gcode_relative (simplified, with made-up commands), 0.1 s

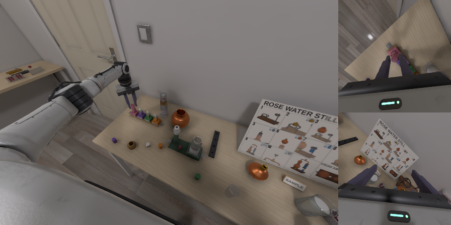R 336 -514 1057, 83 1 -55, 28 -87 41, 128. L 599 449 828, 0 0 -100, 79 -61 0, 31. Base. Head 20 46. Camera 146 27 1341, 66 23 -72, 33 -94 0

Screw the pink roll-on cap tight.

T2 G91 G1 X0.0 Y0.0 Z0.0 A0.1 B-0.2 C11.9 S31.4
